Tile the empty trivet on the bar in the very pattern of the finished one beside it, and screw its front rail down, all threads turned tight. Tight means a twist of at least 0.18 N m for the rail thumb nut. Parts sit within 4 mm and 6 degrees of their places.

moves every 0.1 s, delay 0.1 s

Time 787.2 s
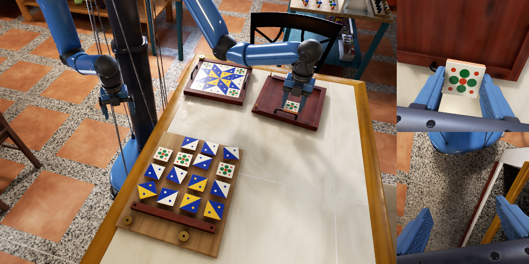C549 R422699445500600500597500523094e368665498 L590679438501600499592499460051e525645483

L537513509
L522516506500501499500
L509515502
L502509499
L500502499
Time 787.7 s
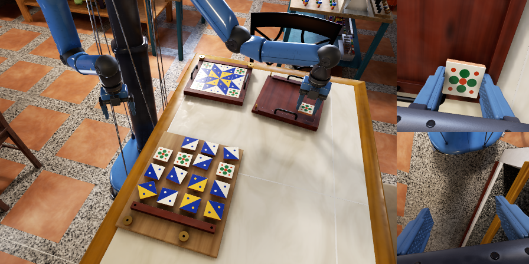C549 R422699445500600500597500523094e368665498 L604686442499600500591501459051e536636483

L499500500
L499500500
L499501500
L497503498499500501500
L495506497
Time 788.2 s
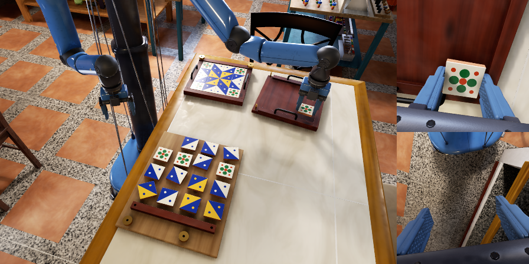C549 R422699445500600500597500523094e368665498 L603687442499600500591501459051e536636483

L496508498499500500500
L498508499
L499507498
L499506496
L499504497
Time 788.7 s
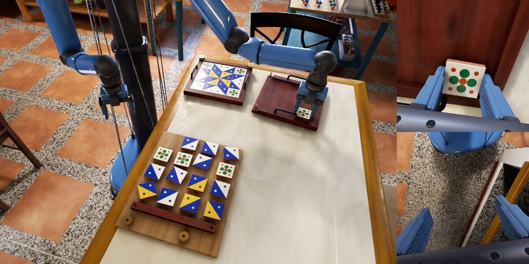C549 R422699445500600500597500523094e368665498 L602692440499600499591500459051e535637483

L499502499500500500510
L499501500
hold
hold
L500499500499500499500
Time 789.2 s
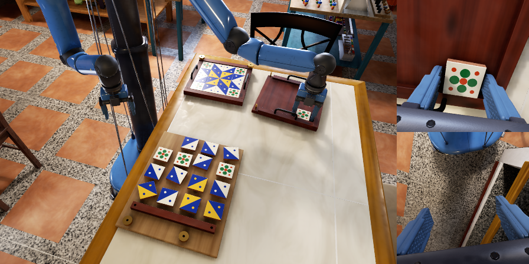C549 R422699445500600500597500523094e368665498 L602692440499600499591500459061e534637482

L501496500497500493500
L502493500496500487500
L505494498497500490500
L510497495
L512500495
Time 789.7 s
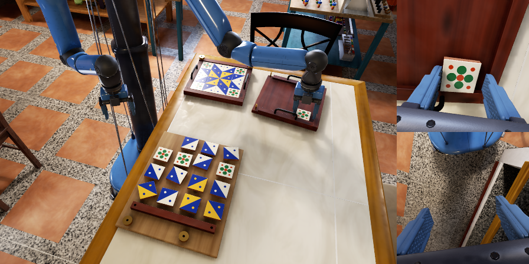C549 R422699445500600500597500523094e368665498 L604690439513599494590486459061e530642484

L509501496
L505500498
hold
hold
hold
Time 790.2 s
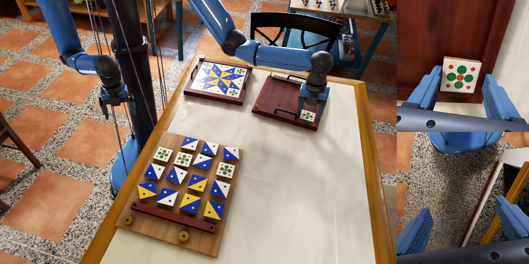C549 R422699445500600500597500523094e368665498 L607690438512599494590487460061e532639483

hold
L499495500501500501500
L497488500501500503500
L492479498
L484474496
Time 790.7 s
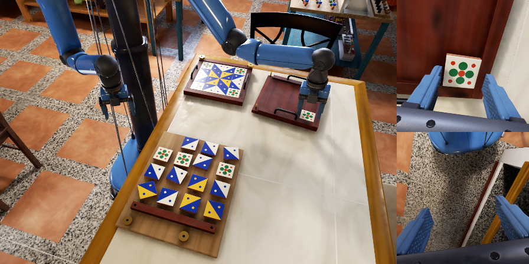C549 R422699445500600500597500523094e368665498 L606687438510599495591489459061e533639483

L469475491
L457480486501499501500
L450490483
L448497482
L449501482499499501500
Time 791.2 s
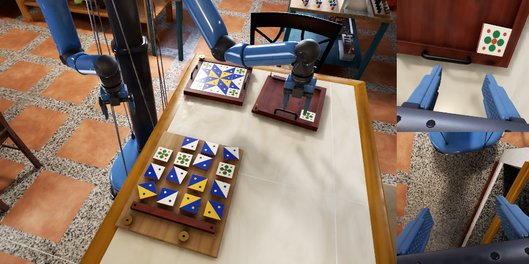C549 R422699445500600500597500523094e368665498 L583677430510599496591490460061e520646481

L449501482498499500500
L449501483496499498500
L449500483495499498500
L448500483495499499500
L449500482495499500500
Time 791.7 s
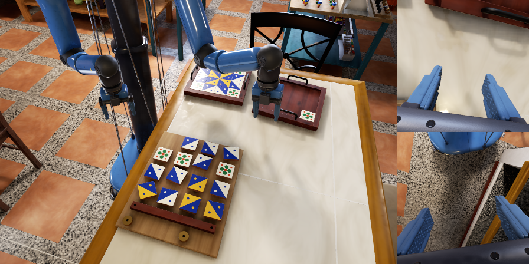C549 R422699445500600500597500523094e368665498 L555677420513599489592484463061e504655483

L450500482496500500500
L450500483497500501500
L449501483497499502500
L449500483497499503500
L450500483497500503500
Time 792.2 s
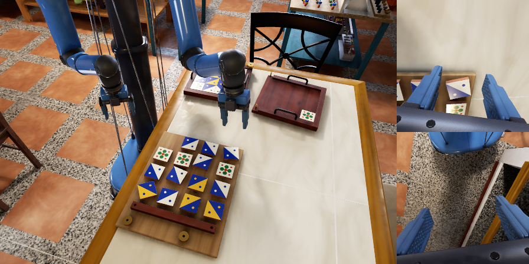C549 R422699445500600500597500523094e368665498 L530677411512598483592483465061e494658484

L450500483498500503500
L449500482499499504500
L449500482499499504500
L450501482500500504500
L450503483502500505500
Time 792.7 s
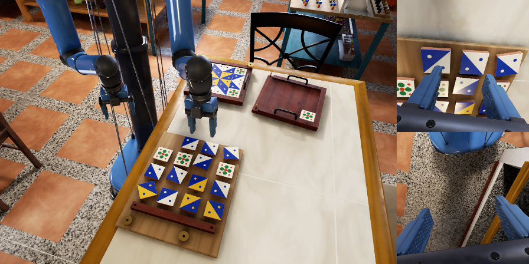C549 R422699445500600500597500523094e368665498 L502677401507598481594487467061e486658482

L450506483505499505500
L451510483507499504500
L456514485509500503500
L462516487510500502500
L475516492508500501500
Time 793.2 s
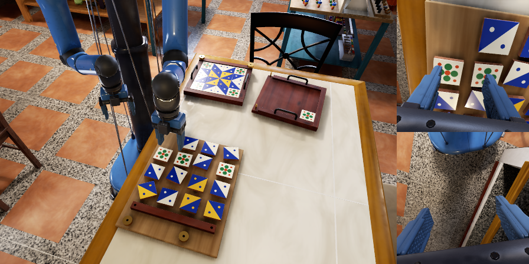C549 R422699445500600500597500523094e368665498 L474684391500600495594499467061e477652469

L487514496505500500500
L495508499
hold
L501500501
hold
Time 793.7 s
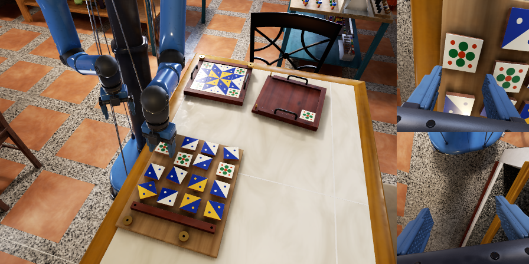C549 R422699445500600500597500523094e368665498 L471688390500600500594500467061e475650467

L500500501
L501499508
L502499516499500500500
L502500519497500501500
L501500516497500501500
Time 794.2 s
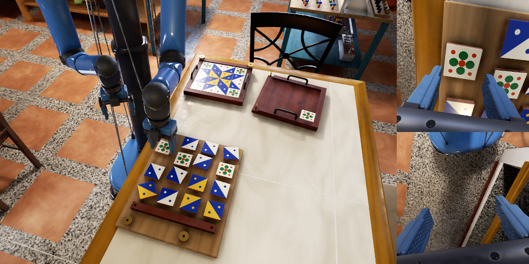C549 R422699445500600500597500523094e368665498 L471688394500600499594500467061e475652470

L501500509498500500500
hold
hold
hold
hold
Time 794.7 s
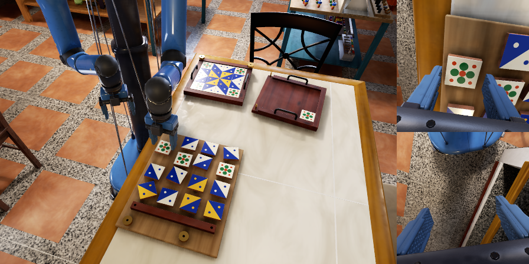C549 R422699445500600500597500523094e368665498 L472688397499600496594499467061e476655475

L500505501502500500500
L500511501504499500500
L500512500
L500510499501500500500
L499506500
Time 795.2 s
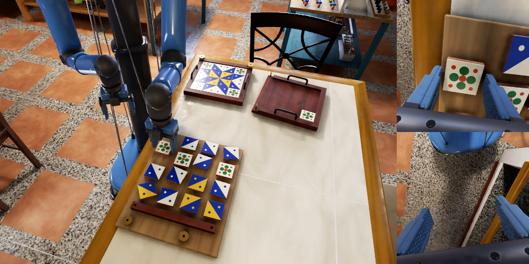C549 R422699445500600500597500523094e368665498 L472692398499600500595501468061e476655475

hold
hold
L500499500500500500484
hold
hold
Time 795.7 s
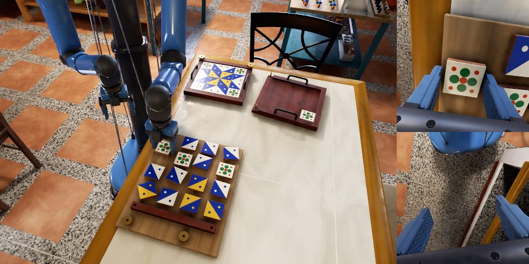C549 R422699445500600500597500523094e368665498 L471693397499600500595501468056e476655474

hold
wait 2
L500499501500500500493
L500493501499500500504
L502485501498500500500
L510481505494500500500
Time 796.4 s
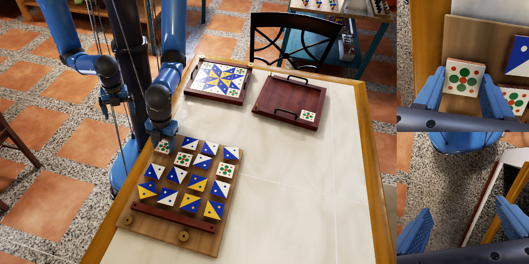C549 R422699445500600500597500523094e368665498 L471691398499600499595500468051e476655475

L520480511490500500500
L532483518490500499500
L542487522491501498500
L546491524494501498500
L546494524496500497500
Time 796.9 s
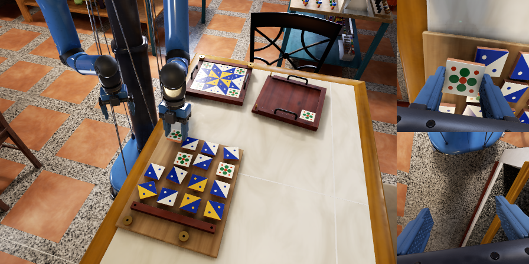C549 R422699445500600500597500523094e368665498 L485682405500599484594494467051e480660486

L546496523497500496500
L546498523498501496500
L546499524500501496500
L546500524501500496500
L547500524501500496500
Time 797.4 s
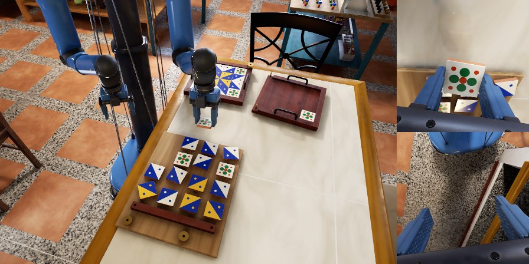C549 R422699445500600500597500523094e368665498 L512680419506598479593487467051e486663498

L547500524501500496500
L546500524502500496500
L546500524503500497500
L546500524503500497500
L546500524503501497500
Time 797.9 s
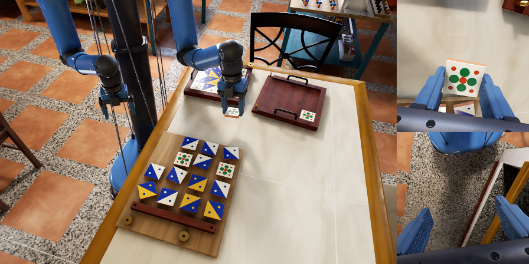C549 R422699445500600500597500523094e368665498 L538680433512598482592482466051e491663500

L546500524503501498500
L547499524503500498500
L547499524504500499500
L547499524504500499500
L546500524504501500500
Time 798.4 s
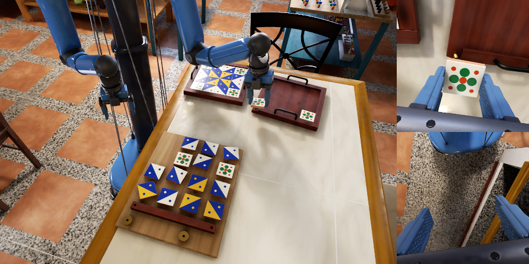C549 R422699445500600500597500523094e368665498 L563680447514598487591482464051e502660499

L546500524504501501500
L546499524504500503500
L546499523505500504500
L547500523505501506500
L546502524505501507500
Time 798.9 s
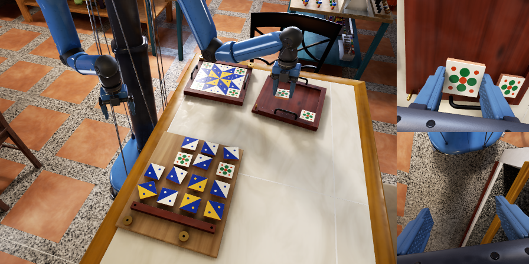C549 R422699445500600500597500523094e368665498 L589681460508600495592491461051e521652496

L546504524504501506500
L545506523502501504500
L541508521
L535510519
L524511513
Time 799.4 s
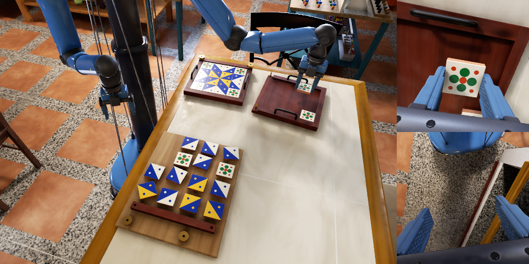C549 R422699445500600500597500523094e368665498 L611684472499600500591501459051e537641497

L514510506501500499500
L506506501
hold
L499500500
hold
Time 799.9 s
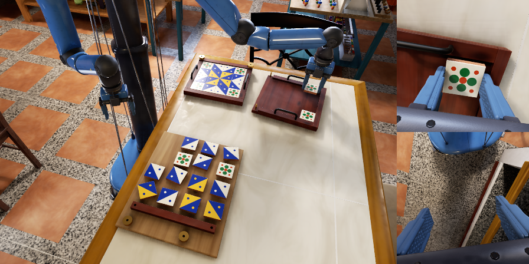C549 R422699445500600500597500523094e368665498 L618688476500600500591500459051e542637498

hold
hold
L499503499
L499507499
L499508500
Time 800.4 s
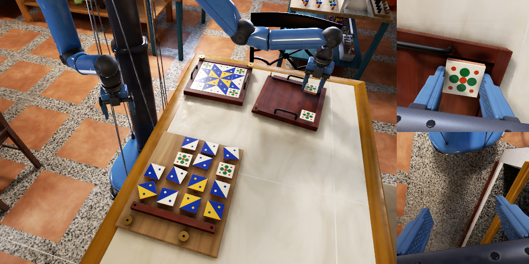C549 R422699445500600500597500523094e368665498 L618689476500600500591500459051e542637498

L500506502
L501504502499500500500
L501503501499500500510
hold
hold
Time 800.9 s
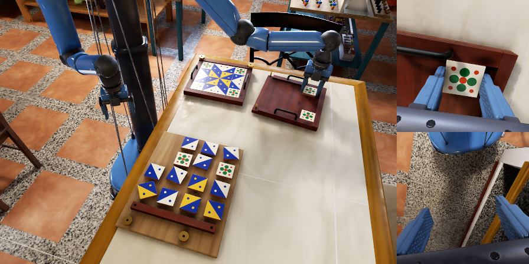C549 R422699445500600500597500523094e368665498 L618692476500600500591500459051e542637499

hold
hold
hold
L500499500500500499500
L500496500497500493500
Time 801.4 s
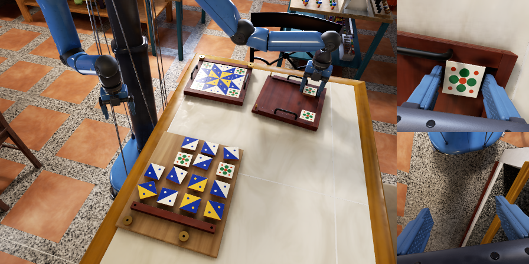C549 R422699445500600500597500523094e368665498 L618692476500600500591500459061e541637499

L501494500494500488500
L505495498496500491500
L510498496
L512500495500500499500
L509501496
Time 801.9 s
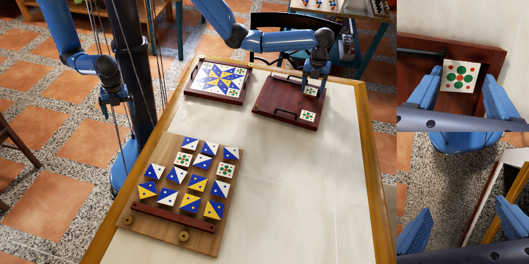C549 R422699445500600500597500523094e368665498 L620690475512599494591487460061e537642500

L505500498
hold
hold
hold
hold
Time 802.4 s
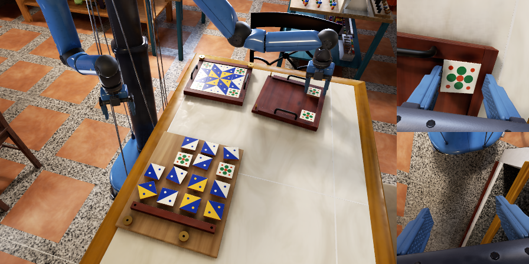C549 R422699445500600500597500523094e368665498 L623690474512599495591486460061e539640500

L499494500500500502500
L496488500501500503500
L488483495
L477482488
L466485481500499501500
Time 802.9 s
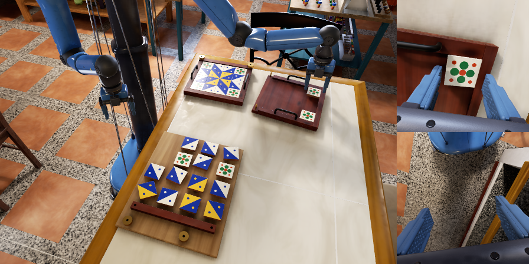C549 R422699445500600500597500523094e368665498 L619685473510599495591489460061e537641498

L457489477
L453492475501499501500
L452495474501499501500
L453498473499498500500
L453499474498498499500
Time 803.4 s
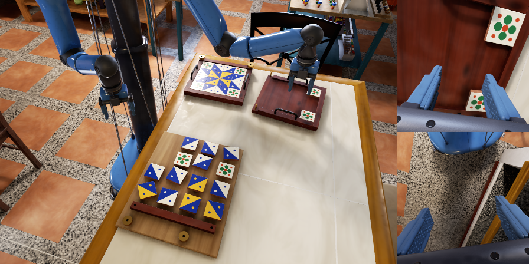C549 R422699445500600500597500523094e368665498 L598680461509599496592490461061e525649495

L453500474497498498500
L453500474496499497500
L452500474496499498500
L452500474496498499500
L453500474496498499500
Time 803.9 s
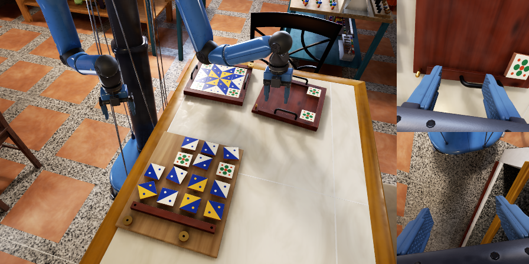C549 R422699445500600500597500523094e368665498 L572680446514599491592484465061e507658495

L454501474496499500500
L454501474497499501500
L453500474497499502500
L453500474497499503500
L453500474497499503500
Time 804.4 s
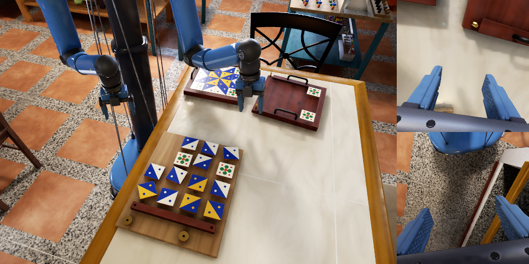C549 R422699445500600500597500523094e368665498 L547680432515598485593481469061e495661496

L453500475497499503500
L453500475497499504500
L453501474498499504500
L453502474500499505500
L454504474501499505500
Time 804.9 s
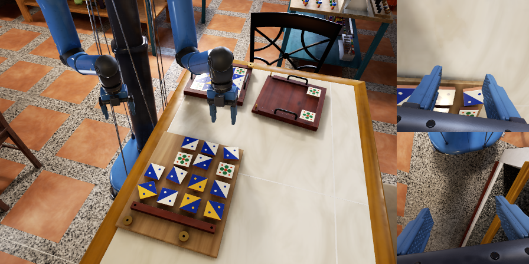C549 R422699445500600500597500523094e368665498 L518680416509598481595486472061e487661491

L455506474502499505500
L458510477505499505500
L464512480506499504500
L475513486506499503500
L486512492506500502500
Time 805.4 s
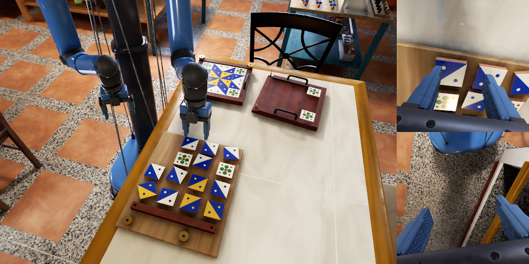C549 R422699445500600500597500523094e368665498 L498685404502599488596495474061e484659483

L494507497
hold
hold
hold
L500505501502500500500
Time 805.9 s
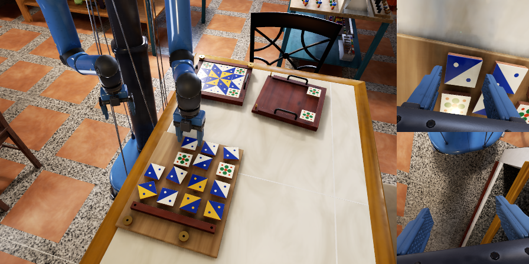C549 R422699445500600500597500523094e368665498 L494688402501600494596498474061e483657480

L500510501505500501500
L500511501505500501500
L500510500503500500500
L500506500
hold
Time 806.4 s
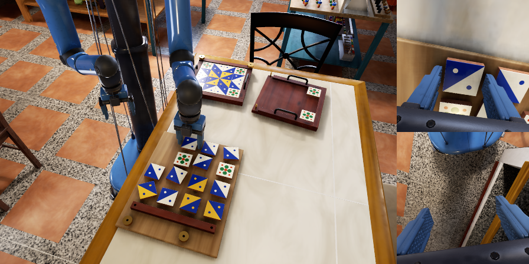C549 R422699445500600500597500523094e368665498 L494693402500600500596500474061e483657479

hold
L500500501500500500484
hold
L500500500
hold
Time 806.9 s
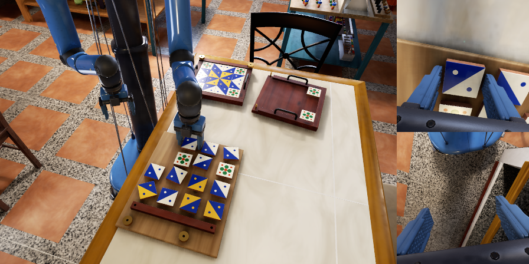C549 R422699445500600500597500523094e368665498 L494693403500600500596500474061e483657479

hold
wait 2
L500499500500500500493
L500496500499500500504
L500489500496500500500
L505483503493500499500
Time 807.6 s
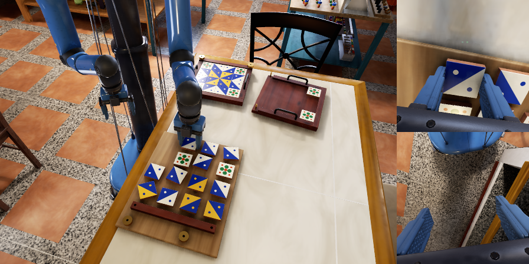C549 R422699445500600500597500523094e368665498 L494692402500600499596500474051e483657479

L515479508492500498500
L527481514492500498500
L538484520492501497500
L545489523494501497500
L547493524497501496500
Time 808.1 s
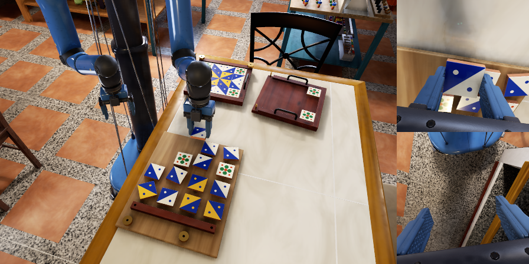C549 R422699445500600500597500523094e368665498 L507682410504599483596492473051e487661489

L547495523499501496500
L547497523500501496500
L547499523501502496500
L547499524502502496500
L548499524503501497500
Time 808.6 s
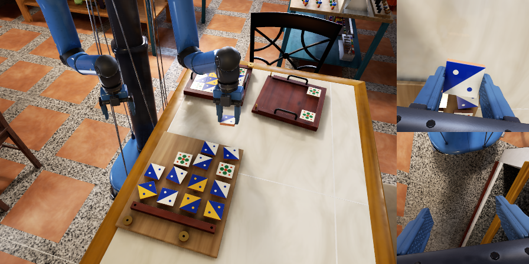C549 R422699445500600500597500523094e368665498 L530681421509598482595486471051e491661494

L548500524503501498500
L547500524503501498500
L547500524503502498500
L547499523504502499500
L547499523504501500500
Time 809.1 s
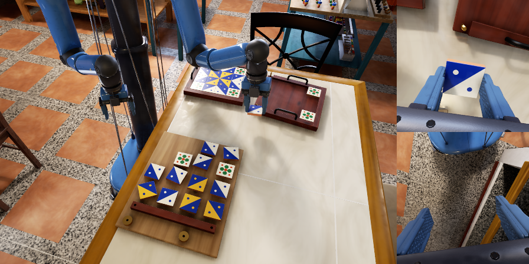C549 R422699445500600500597500523094e368665498 L559681436512598487593484467051e503659494

L547499524504501501500
L547500524504502502500
L547500524505502503500
L548501524506502505500
L547502523505502506500
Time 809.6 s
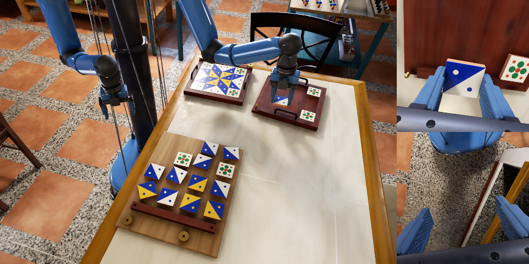C549 R422699445500600500597500523094e368665498 L585681450507600495592492463051e521651492

L547504523504501505500
L545507522502501503500
L540509520
L530511516500501500500
L519512510500501499500
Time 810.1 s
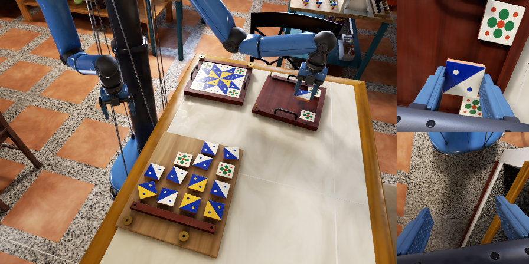C549 R422699445500600500597500523094e368665498 L607684461499600500592501460051e536641492

L509509504
L503504501
hold
hold
hold
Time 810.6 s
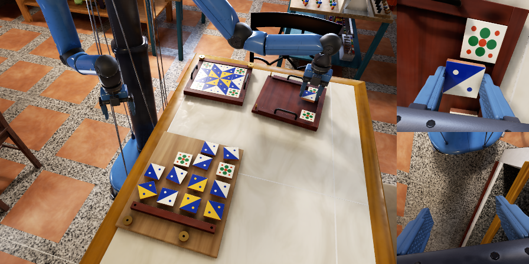C549 R422699445500600500597500523094e368665498 L613688464500600500591500460051e539638493

L499503500
L500507500
L500508501
L501506502
L500504502
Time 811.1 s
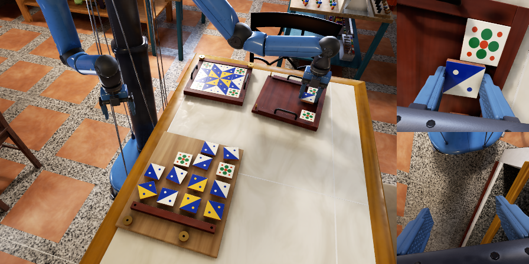C549 R422699445500600500597500523094e368665498 L613691464500600500591500460051e539638493

L500503501500500500510
hold
hold
hold
L500499500500500499500
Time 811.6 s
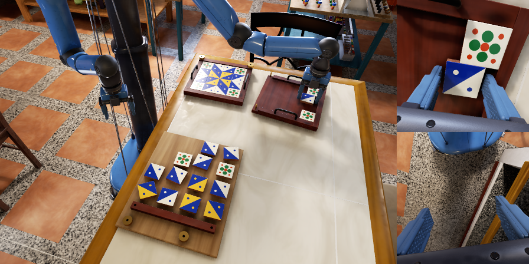C549 R422699445500600500597500523094e368665498 L613692464500600500591500460061e539638494

L500496499497500493500
L501494499494500488500
L505495498496500491500
L510497496498500496500
L512499494
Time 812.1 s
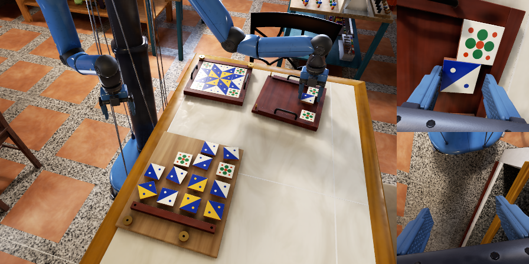C549 R422699445500600500597500523094e368665498 L615690463513599494591486460061e534643495

L510501496
L505501498
hold
hold
L498493501501500501500
